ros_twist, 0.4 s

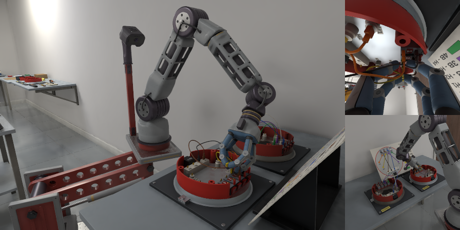R 400 -526 83, -63 -30 -72, 43 -90 0, 14, tips 18 -13 144, 18 16 145, -18 8 146, -18 -6 145. Base. Camera 23 -1037 414, 34 90 -27, 93 -36 -2

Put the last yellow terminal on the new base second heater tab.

twist: {linear: {x: 0.000, y: 0.000, z: 0.000}, angular: {x: 0.00, y: 0.00, z: 0.00}}
gripper: {position: 0.000}
thumb: {thumb_x: 0.000, thumb_y: 0.012, thumb_z: 0.008}
index: {index_x: 0.000, index_y: -0.066, index_z: -0.006}
middle: {middle_x: 0.000, middle_y: 0.000, middle_z: 0.000}
ring: {ring_x: 0.000, ring_y: 0.000, ring_z: 0.000}
cmd_vel: {linear: {x: 0.000, y: 0.000}, angular: {z: 0.000}}
